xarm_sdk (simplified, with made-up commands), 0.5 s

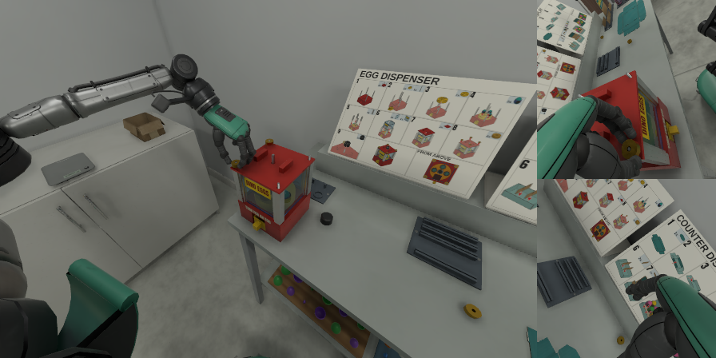R 459 -440 1086, -1 1 -100, 96 26 -1, 96, tips 15 -12 123, 24 106 124, 6 106 126, -10 41 66, -22 39 60. L 464 300 1026, -1 4 -100, -10 99 4, 22, tips 15 -27 124, 24 -63 124, 6 -66 125, -10 -41 59, -22 -41 54. Base. Head 25 34. Camera 132 37 1311, 68 35 -65, 42 -91 -5
right.set_servo_cartesian([459.0, -439.9, 1086.4, -179.6, -0.7, 105.3])
right.set_gripper_position(850)
right.move_thumb(14.5, -12.2, 123.0)
right.move_index(23.7, 106.0, 124.2)
right.move_middle(6.3, 106.1, 125.6)
right.move_ring(-9.8, 40.6, 66.2)
right.move_little(-21.7, 39.2, 59.8)
left.set_servo_cartesian([463.6, 299.9, 1025.5, 177.7, -0.1, -174.2])
left.set_gripper_position(198)
left.move_thumb(15.4, -27.4, 123.7)
left.move_index(23.7, -63.5, 124.4)
left.move_middle(6.3, -66.1, 125.0)
left.move_ring(-9.8, -40.5, 59.4)
left.move_little(-21.6, -40.5, 54.3)
base.move(0.0, 0.0, 0.0)
head.move(24.8, 34.3)

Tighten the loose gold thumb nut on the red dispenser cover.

right.set_servo_cartesian([458.8, -440.0, 1086.5, -179.6, -0.7, 105.3])
right.set_gripper_position(846)
right.move_thumb(14.6, -12.3, 123.2)
right.move_index(24.0, 106.4, 123.8)
right.move_middle(6.2, 106.3, 125.6)
right.move_ring(-9.9, 40.7, 65.5)
right.move_little(-21.5, 39.2, 59.9)
left.set_servo_cartesian([464.3, 299.2, 1026.6, 179.0, 1.5, -114.1])
left.set_gripper_position(211)
left.move_thumb(15.3, -27.0, 124.5)
left.move_index(23.8, -66.9, 125.5)
left.move_middle(6.3, -67.9, 125.2)
left.move_ring(-9.8, -40.5, 64.4)
left.move_little(-21.6, -39.5, 59.3)
base.move(0.0, 0.1, 0.0)
head.move(24.7, 34.3)
